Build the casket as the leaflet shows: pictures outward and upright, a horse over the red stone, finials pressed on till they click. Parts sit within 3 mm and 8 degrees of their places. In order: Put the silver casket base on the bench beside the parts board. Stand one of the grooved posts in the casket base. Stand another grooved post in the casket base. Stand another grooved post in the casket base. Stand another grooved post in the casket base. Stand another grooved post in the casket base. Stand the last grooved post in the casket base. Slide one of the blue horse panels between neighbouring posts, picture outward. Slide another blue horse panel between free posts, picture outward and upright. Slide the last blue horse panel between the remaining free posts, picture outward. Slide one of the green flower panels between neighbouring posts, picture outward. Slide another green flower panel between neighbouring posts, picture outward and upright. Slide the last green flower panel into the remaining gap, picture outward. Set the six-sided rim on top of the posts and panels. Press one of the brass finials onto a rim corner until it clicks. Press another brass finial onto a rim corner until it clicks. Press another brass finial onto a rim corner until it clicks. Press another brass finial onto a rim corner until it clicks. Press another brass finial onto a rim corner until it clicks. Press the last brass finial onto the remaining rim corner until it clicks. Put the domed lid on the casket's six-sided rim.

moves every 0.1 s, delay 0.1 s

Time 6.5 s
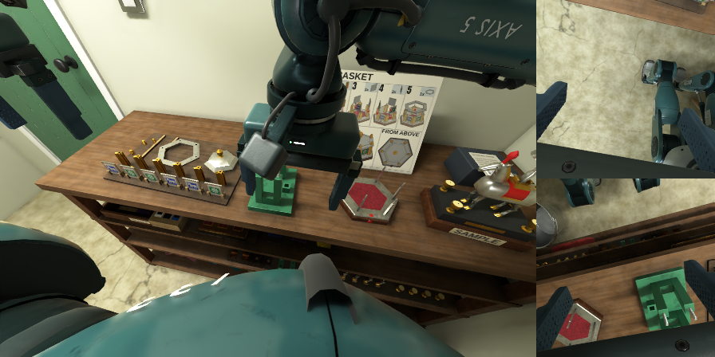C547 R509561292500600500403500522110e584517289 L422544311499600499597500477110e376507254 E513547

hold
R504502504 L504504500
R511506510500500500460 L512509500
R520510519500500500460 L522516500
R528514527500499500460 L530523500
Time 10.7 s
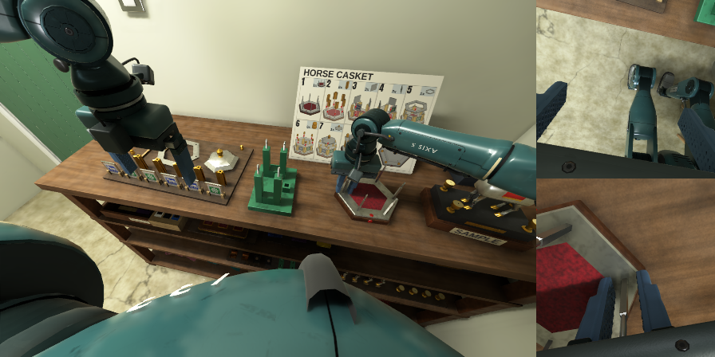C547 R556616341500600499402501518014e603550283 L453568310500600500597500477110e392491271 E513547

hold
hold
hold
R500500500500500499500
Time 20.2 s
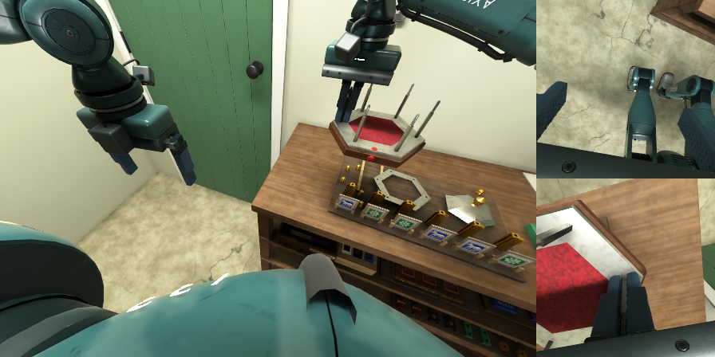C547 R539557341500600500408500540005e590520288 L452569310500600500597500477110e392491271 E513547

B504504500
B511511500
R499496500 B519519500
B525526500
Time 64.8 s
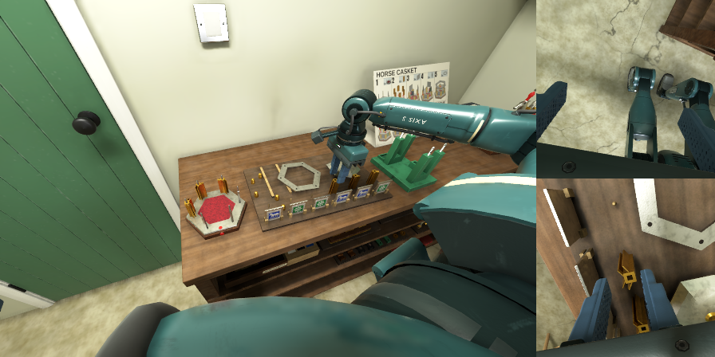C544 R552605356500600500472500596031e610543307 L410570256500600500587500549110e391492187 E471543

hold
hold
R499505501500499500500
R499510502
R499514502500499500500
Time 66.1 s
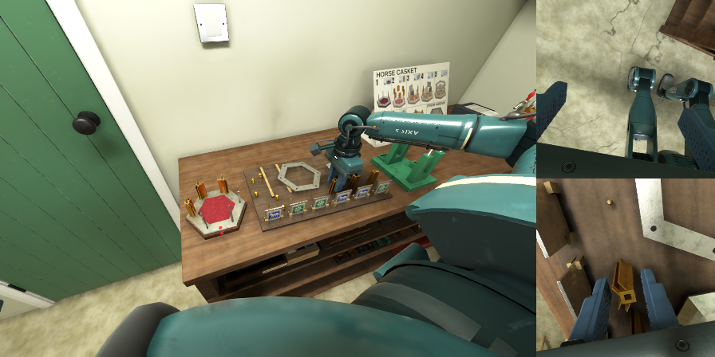C544 R552614357500600500471500596030e609544308 L411570256500600500587500549110e391492187 E471543

hold
hold
hold
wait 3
R500490500
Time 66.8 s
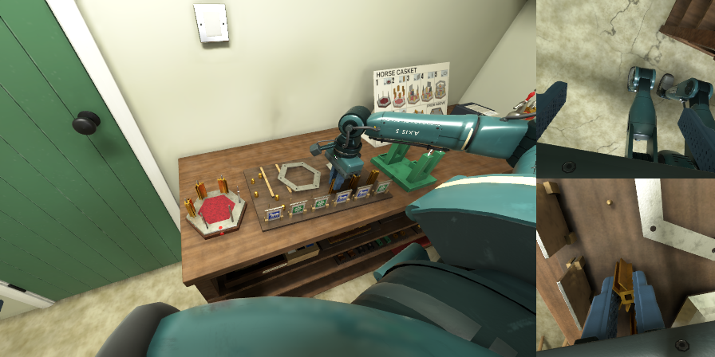C544 R552614357500600501471499596016e609544308 L411570256500600500587500549110e391492187 E471543

R498479500499501500500
R488472499500506500500
R476471496500513500500
R462473494500522499500e482493520 Le500500500
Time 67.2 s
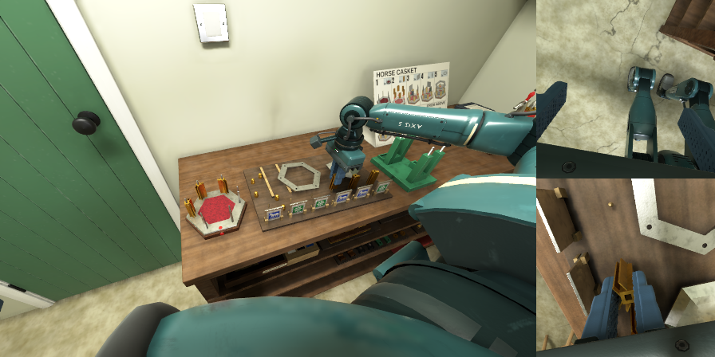C544 R549605356500600501477499597016e608543310 L410570256500600500587500549110e391492187 E471543

R452477492500528499500
R446481491500532499500
R444485490500534500500
R443487490500535500500
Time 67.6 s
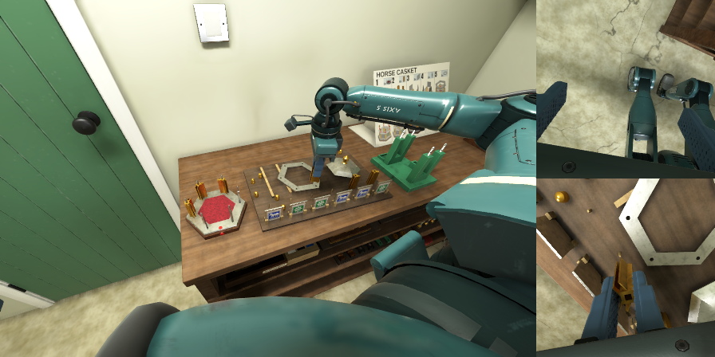C544 R529596353501600500518500598016e595541322 L411570256500600500587500549110e391492187 E471543

R442488490501535500500
R442489489501535500500e455492524
R442490489500534501500e451491521
R444492490500533501500e451492517
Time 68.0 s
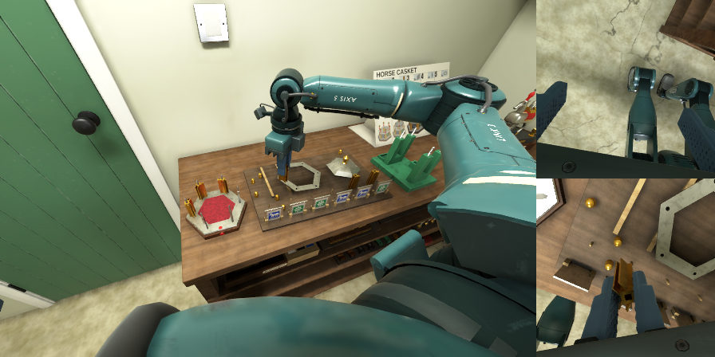C544 R505591348501600500563499578016e575538333 L410570256500600500587500549110e391492187 E471543

R448494491500532500500
R455497492501528500500
R463499493501522500500
R474504495500516501500
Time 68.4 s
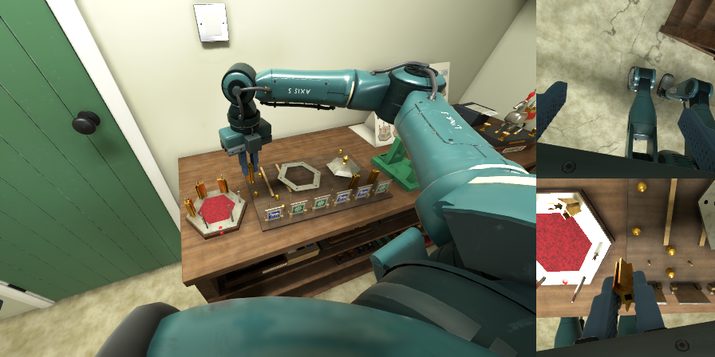C544 R484589345501600500589499545016e557536337 L411570256500600500587500549110e391492187 E471543

R484506497500510501500
R493505499500505500500
hold
hold
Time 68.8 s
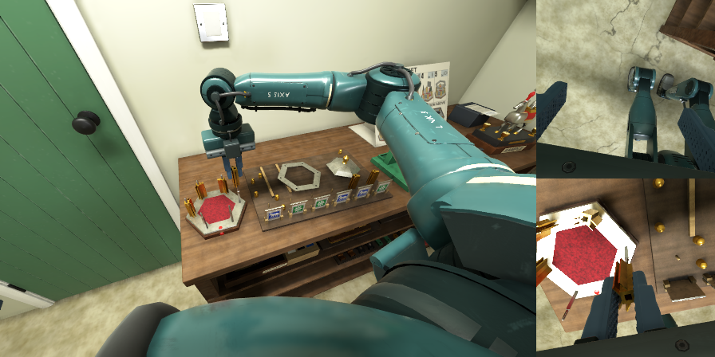C544 R478591344501600499594499533016e553537338 L410570256500600500587500549110e391492187 E471543

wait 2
R500500500
R500502500500500501500
R501504500
R501506500501499501500
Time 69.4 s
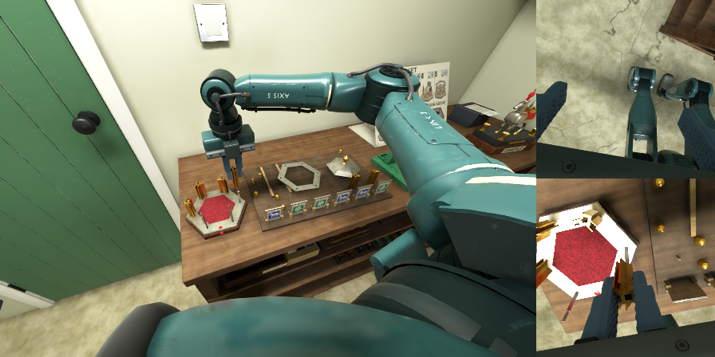C544 R478592344500600499594500533016e554537338 L410570256500600500587500549110e391492187 E471543

R500506500
R500506500500500500500
R500506500
R500506500
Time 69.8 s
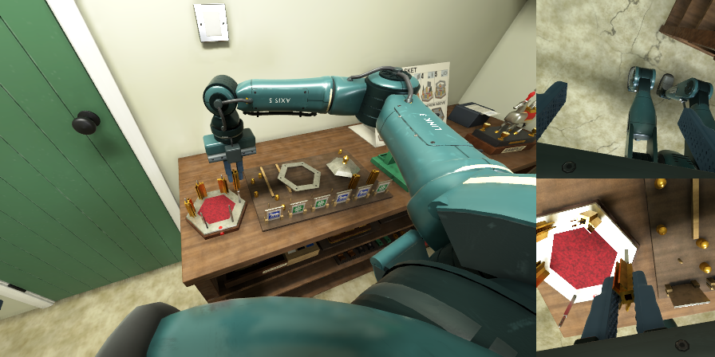C544 R479594344500600500594500533016e554538338 L411570256500600500587500549110e391492187 E471543

R500505500
R500505500
R500506500
R500506500
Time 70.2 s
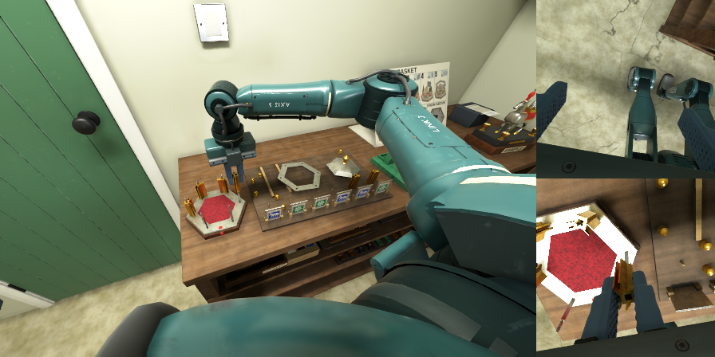C544 R479597344500600500594500533016e554540338 L411570256500600500587500549110e391492187 E471543

R500505500
R500505500
R500506500
R500507500
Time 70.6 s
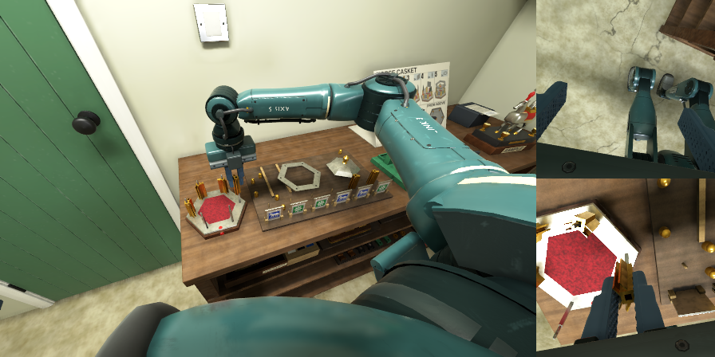C544 R478599344500600500594501533016e554541338 L411570256500600500587500549110e391492187 E471543

R500506500
R500506500
R500505500
R500505500
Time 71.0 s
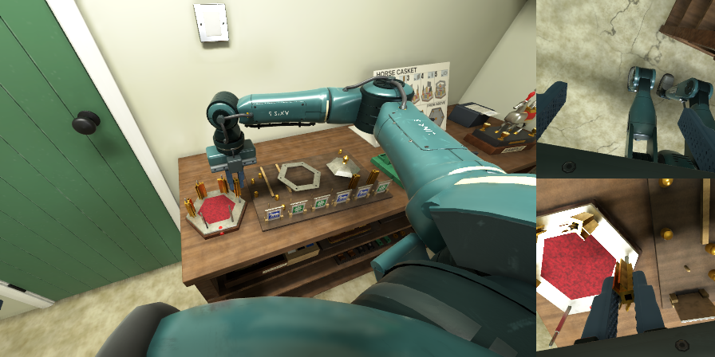C544 R478602344500600500594500533016e554542338 L411570256500600500587500549110e391492187 E471543

R500505500
R500506500
R500506500
R500506500
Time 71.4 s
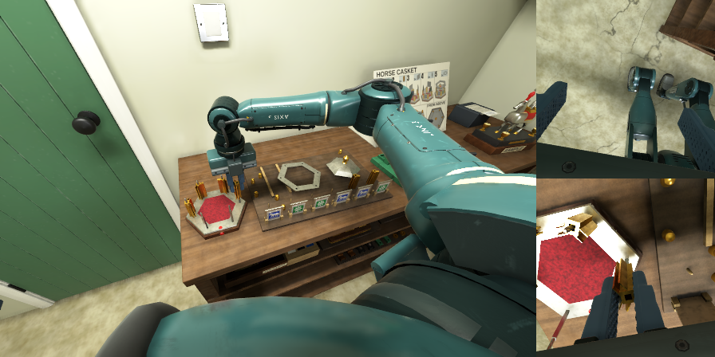C544 R478604344500600500594500533016e554543338 L410570256500600500587500549110e391492187 E471543

R500506500
R500505500
R500505500
R500506500
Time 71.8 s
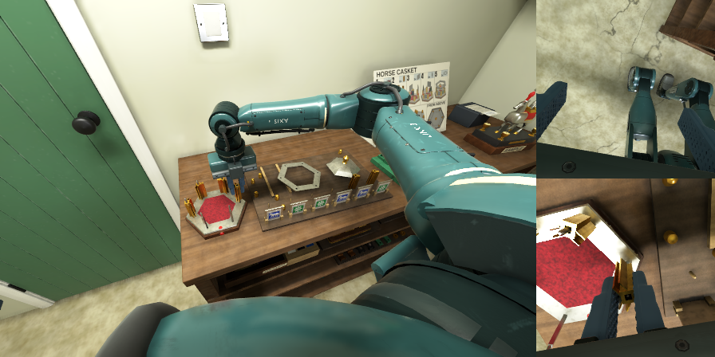C544 R478607344500600500594501533016e554544338 L410570256500600500587500549110e391492187 E471543

R500506500
R500506500
R500506500
R500506500
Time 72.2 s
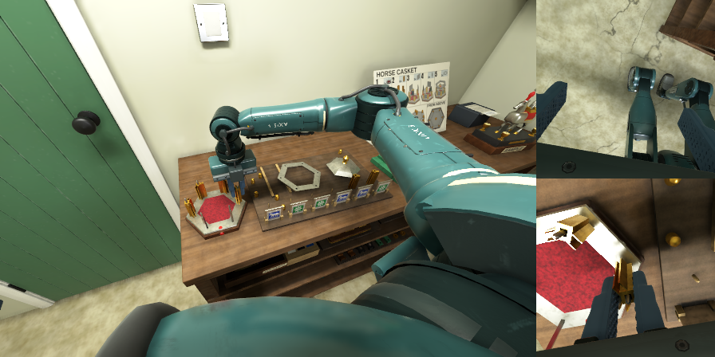C544 R478610344500600500594501533016e553545338 L410570256500600500587500549110e391492187 E471543

R500505500
hold
hold
R500501500500500500515
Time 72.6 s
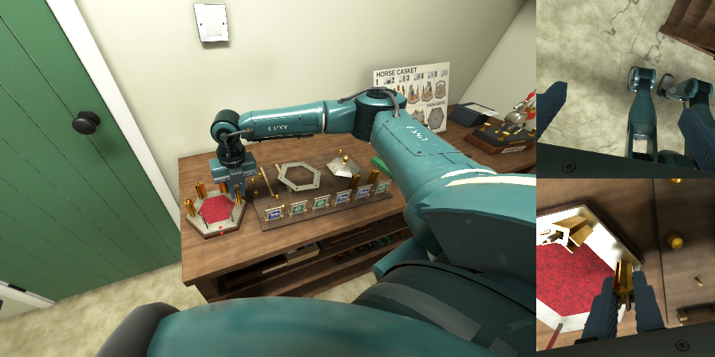C544 R478610344500600500594501533016e553546338 L410570256500600500587500549110e391492187 E471543

hold
hold
hold
R500498500
R500490500
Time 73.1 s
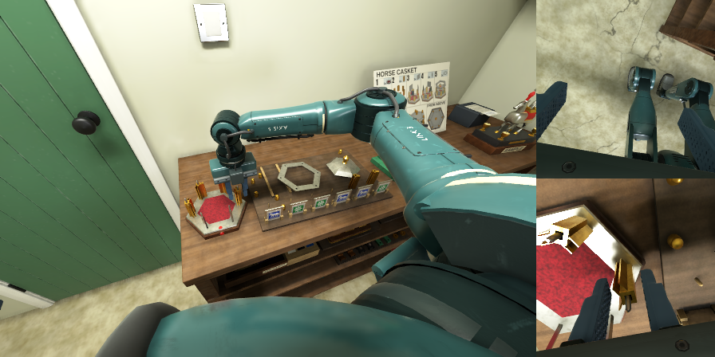C544 R478611344500600500594501533031e553546338 L411570256500600500587500549110e391492187 E471543

R500480500
R502469500500501500500e503483500 Le500499500
R507465501500503500500
R521470505500511500500
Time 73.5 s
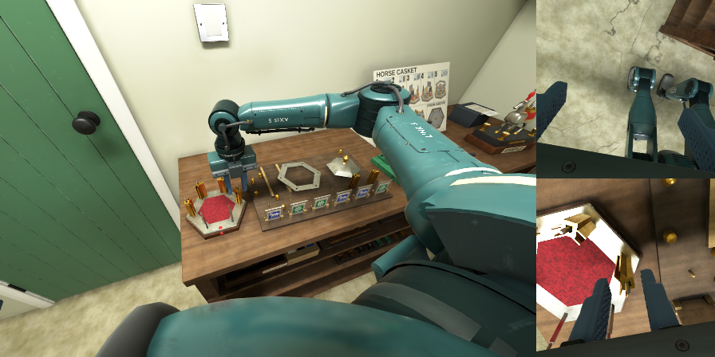C544 R479601344499600500595501532031e555540338 L411570256500600500587500549110e391492187 E471543

R538481508500520500500
R551490510500526500500
R555496511500528500500
R557500511500529500500
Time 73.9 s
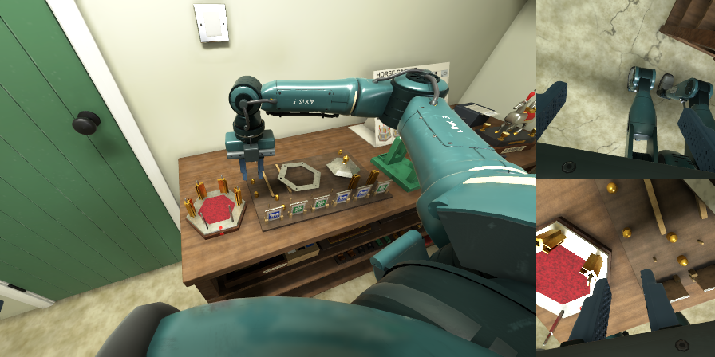C544 R496594347499600500600501503031e573539334 L410570256500600500587500549110e391492187 E471543

R557502511500529499500
R557504511499529499500
R557505511499529499500
R558506511500529500500
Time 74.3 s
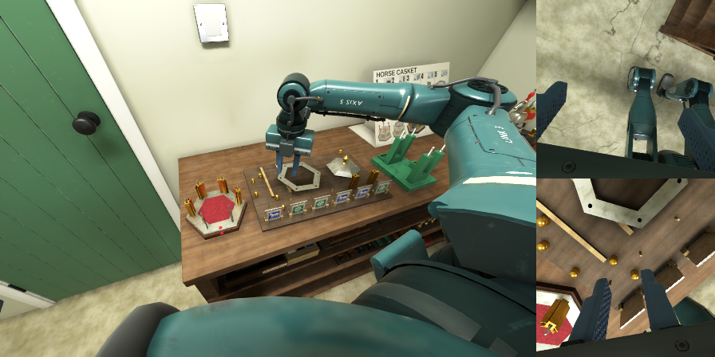C544 R520595352499600500592501461031e593541324 L411570256500600500587500549110e391492187 E471543

R557506511500529500500
R557506511500529499500
R557507511500529499500
R555508511500528499500
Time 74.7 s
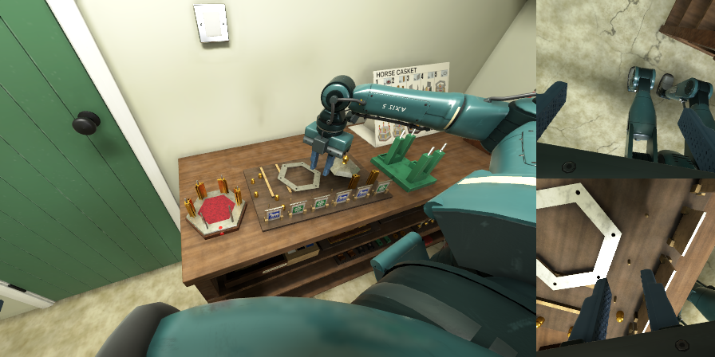C544 R547598357499600500564501423031e607542311 L411570256500600500587500549110e391492187 E471543

R551509510500526500500
R544510509500522500500
R536510507500518499500
R525510505500513499500
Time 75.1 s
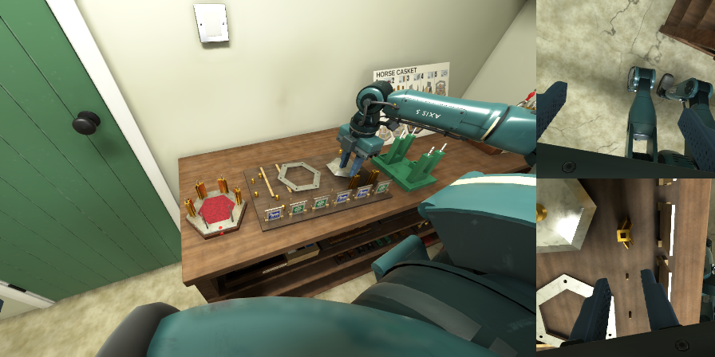C544 R564601361499600500538500407031e613543302 L410570256500600500587500549110e391492187 E471543

R516510503500508500500
R508506502
hold
R499500500500500499500
